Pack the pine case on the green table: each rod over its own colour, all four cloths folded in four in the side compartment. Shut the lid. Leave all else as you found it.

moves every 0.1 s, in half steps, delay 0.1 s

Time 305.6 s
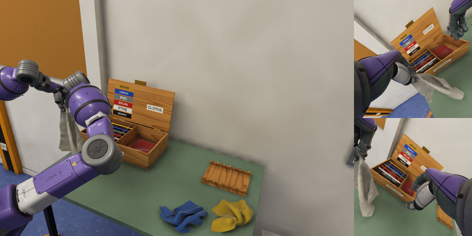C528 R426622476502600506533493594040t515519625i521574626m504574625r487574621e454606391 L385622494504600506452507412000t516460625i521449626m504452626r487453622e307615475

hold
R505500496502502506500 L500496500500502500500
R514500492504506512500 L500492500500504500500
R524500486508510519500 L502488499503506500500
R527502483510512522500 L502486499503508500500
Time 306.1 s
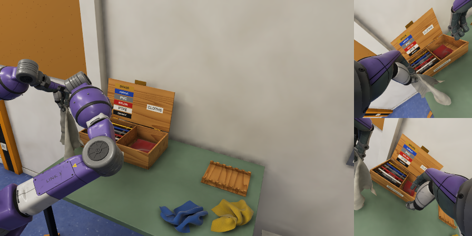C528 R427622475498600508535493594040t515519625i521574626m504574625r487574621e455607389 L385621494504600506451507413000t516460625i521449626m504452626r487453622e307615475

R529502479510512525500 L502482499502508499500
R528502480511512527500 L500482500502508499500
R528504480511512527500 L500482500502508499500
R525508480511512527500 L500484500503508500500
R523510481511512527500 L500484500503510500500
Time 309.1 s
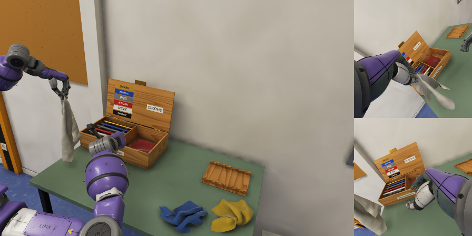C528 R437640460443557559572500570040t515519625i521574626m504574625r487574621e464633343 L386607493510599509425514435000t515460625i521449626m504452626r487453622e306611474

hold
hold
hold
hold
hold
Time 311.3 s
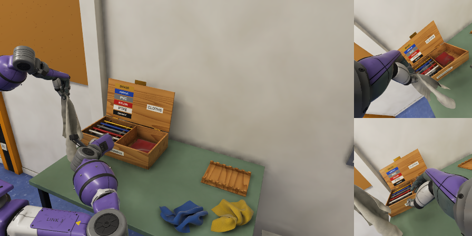C528 R425644467451542576580486559026t515528624i521568625m504570625r487570621e466636351 L388607494507599512451514414000t515460625i521449626m504453626r487453622e311606472

R474510516513508500500 L503500500501478502500e510482490
R473508514513508500500 L503500500500480500500e504472486
R471510515514508502500e501512546 L503500500500480500500
R471510515513508503500e501518546 L504500502500480500500
R474508516514508502500e496522549 L506500501500480500500
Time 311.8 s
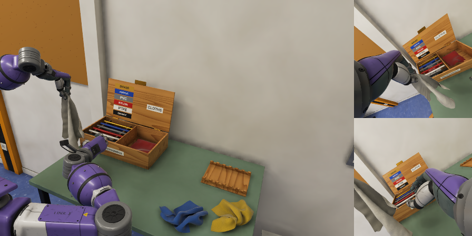C528 R418646471456532584583480551030t515524625i521569626m504569626r487570621e466640362 L388607494504599513469514406000t516460625i521449626m504453626r487453622e314601469

R474510516513508500500 L504500502500478500500
R471510515513506500500 L503500500502478499500e517482486
R473510514514506502500 L503500500500480500500e512476483
R479508512511506501500e487538538 L503500500500484500500
R485506510508506501500e489534527 L501498502500488500500e506486488
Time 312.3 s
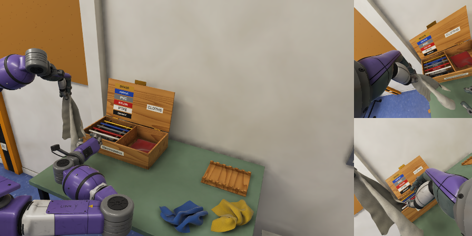C528 R411648476461520590587475543030t515524625i521569626m504569626r487570621e465647375 L389607494501599514488514402000t516460625i521449626m504453626r487453622e318597466

Re493516516 L501500502
hold
L502500499500500500500
L500500500
hold
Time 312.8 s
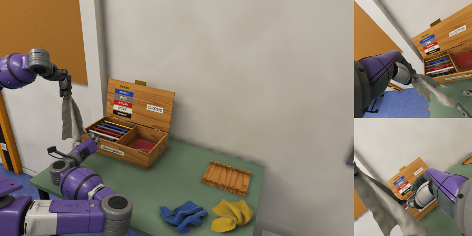C528 R409648477464517592588474540030t515524625i521569626m504569626r487570621e463651379 L390607495501599514494514401000t516460625i521449626m504453626r487453622e319595464

hold
hold
hold
hold
hold
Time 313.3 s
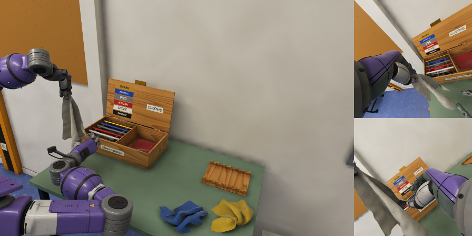C528 R409648477463517592588474540030t515524625i521569626m504569626r487570621e463651378 L389607495501599514493514401000t516460625i521449626m504453626r487453622e319595464

hold
hold
hold
hold
hold
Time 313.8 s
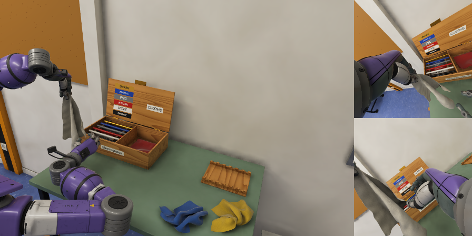C528 R409648477463517592588474540030t515524625i521569626m504569626r487570621e463651378 L389607495501599514493514401000t516460625i521449626m504453626r487453622e319596464

hold
hold
hold
hold
hold
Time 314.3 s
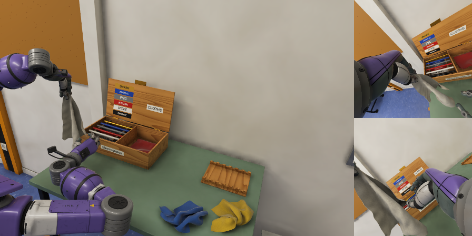C528 R409648477463517592588474540030t515524625i521569626m504569626r487570621e463651378 L389607495501599514493514401000t516460625i521449626m504453626r487453622e319596464

hold
hold
hold
hold
hold
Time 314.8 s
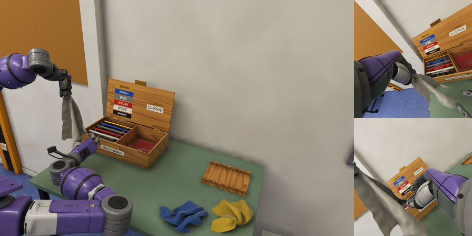C528 R409648477463517592588474540030t515524625i521569626m504569626r487570621e463651378 L389607495501599514493514401000t516460625i521449626m504453626r487453622e319596464

hold
hold
hold
hold
hold
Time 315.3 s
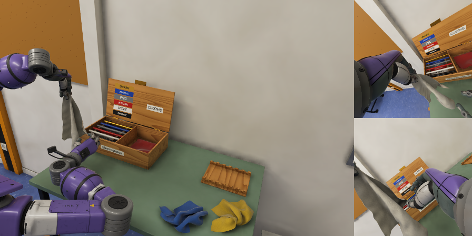C528 R409648477463517592588474540030t515524625i521569626m504569626r487570621e463651378 L389607495501599514493514401000t516460625i521449626m504453626r487453622e319596464

hold
hold
hold
hold
hold
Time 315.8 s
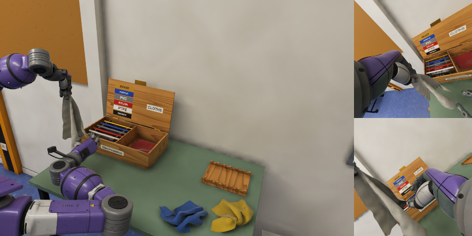C528 R409648477463517592588474540030t515524625i521569626m504569626r487570621e463651378 L389607495501599514493514401000t516460625i521449626m504453626r487453622e319596464

hold
hold
hold
hold
hold
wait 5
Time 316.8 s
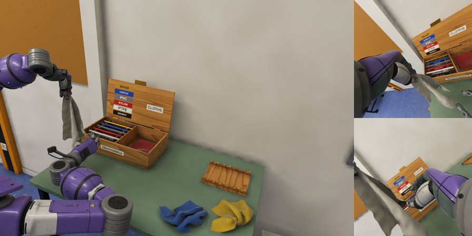C528 R409648477463517592588474540030t515524625i521569626m504569626r487570621e463651378 L389607495501599514493514401000t516460625i521449626m504453626r487453622e319596464

hold
hold
hold
hold
hold
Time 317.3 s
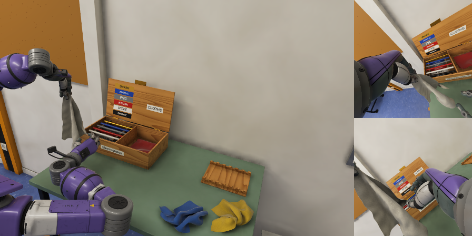C528 R409648477463517592588474540030t515524625i521569626m504569626r487570621e463651378 L389607495501599514493514401000t516460625i521449626m504453626r487453622e319596464

hold
hold
hold
hold
hold
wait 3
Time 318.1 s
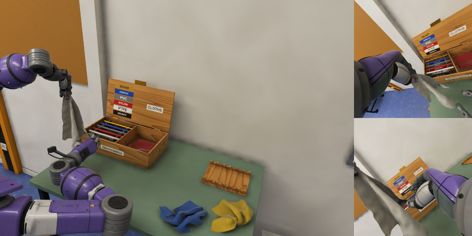C528 R409648477463517592588474540030t515524625i521569626m504569626r487570621e463651378 L389607495501599514493514401000t516460625i521449626m504453626r487453622e319596464

hold
hold
hold
hold
hold
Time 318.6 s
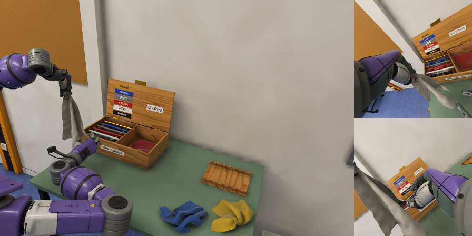C528 R409648477463517592588474540030t515524625i521569626m504569626r487570621e463651378 L389607495501599514493514401000t516460625i521449626m504453626r487453622e319596464

hold
hold
hold
R496502508t500502500i500497500m500498500r500499500
R491504518500502500500i500498500m500499500r500495500e489524522
R489506527500506500500t500507499i500496499m500498499e484536534 L500500500
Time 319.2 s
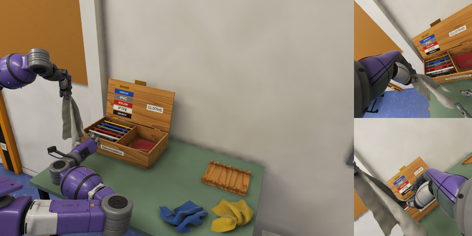C528 R409648478464517592588474540028t515525625i521568626m504568626r487569621e463651379 L389607495501599514493514401000t516460625i521449626m504453626r487453622e319596464

R488508533t500501500i500499500m500499500e479538538
R487506531500504500500t500504499i500497499m500498499e482528535
R490504529t500501500i500499500m500498500e484522528
R492502525t500502500m500499500
R492502525t500505499i500498500m500499500
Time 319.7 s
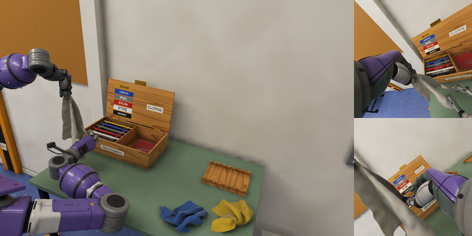C528 R406650486467517593589474537021t515530624i521565625m504566625r487565621e458659388 L389607495501599514493514401000t516460625i521449626m504453626r487453622e319595464

R492504525t500499500i500501500
R490502526t500503500i500498500m500498500
R492502519t500497501i500501500m500499500
R496502514
R498502507
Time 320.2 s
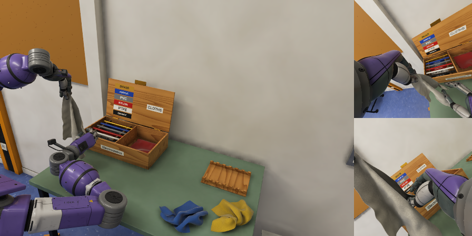C528 R404651492467517593589474537018t515531624i521564625m504564625r487565621e455661394 L389607495501599514493514401000t516460625i521449626m504453626r487453622e319595464

hold
hold
hold
hold
hold
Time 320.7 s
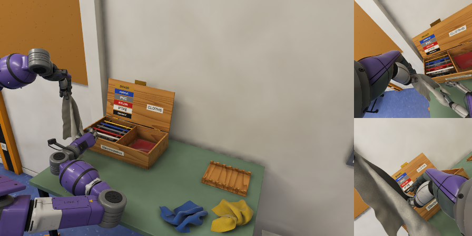C528 R403651493467517593589474537020t515530624i521565625m504564625r487565621e455662394 L389607495501599514493514401000t516460625i521449626m504453626r487453622e319595464

hold
hold
hold
hold
hold
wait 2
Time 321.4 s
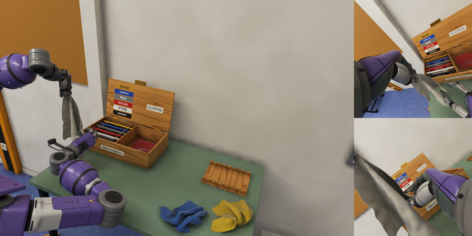C528 R403651493467517593589474537020t515530624i521565625m504564625r487565621e455662394 L389607495501599514493514401000t516460625i521449626m504453626r487453622e319595464

hold
hold
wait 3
Rt500505500i500497500m500496500r500496500
hold
Rt500505500i500496500m500496500r500496500
